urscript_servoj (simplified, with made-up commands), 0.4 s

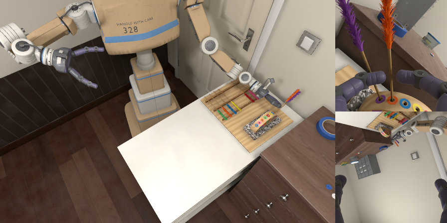R joints 74 67 -29 103 -73 39 6, 405 -251 491, 28 88 -38, -85 41 33, 126, tips 0 -74 146, 0 74 147. L joints 45 1 77 40 -25 -5 77, 640 549 124, 90 41 -17, 41 -64 65, 13, tips 0 15 130, 0 -15 130. Torso joints 586. Base. Camera 1042 -173 1062, -52 15 -84, 33 94 -4
right: servoj([1.2884, 1.1644, -0.4976, 1.7965, -1.2668, 0.6747, 0.1012])
right: rq_move(0)
right: set_thumb([0.000, -0.074, 0.146])
right: set_index([0.000, 0.074, 0.147])
left: servoj([0.7815, 0.0210, 1.3447, 0.6920, -0.4436, -0.0951, 1.3380])
left: rq_move(229)
left: set_thumb([0.000, 0.015, 0.130])
left: set_index([0.000, -0.015, 0.130])
set_torso([0.586])
set_base([0.000, 0.000, 0.0000])

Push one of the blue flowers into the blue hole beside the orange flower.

left: servoj([0.7791, 0.0169, 1.3461, 0.7034, -0.4461, -0.1002, 1.3402])
left: rq_move(227)
left: set_thumb([0.000, 0.016, 0.130])
set_base([0.000, 0.000, 0.0004])
